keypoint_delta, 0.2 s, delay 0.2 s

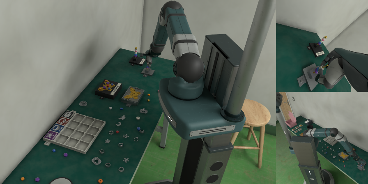R 127 1027 1651, -1 100 5, -14 -5 99, 3, tips 17 32 106, 18 57 108, 7 43 71. Base. Camera 1083, 4 60 80, 100 -6 0

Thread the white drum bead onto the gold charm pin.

R500500500501501494499500506t500495501i500504500m500500500 B500500500
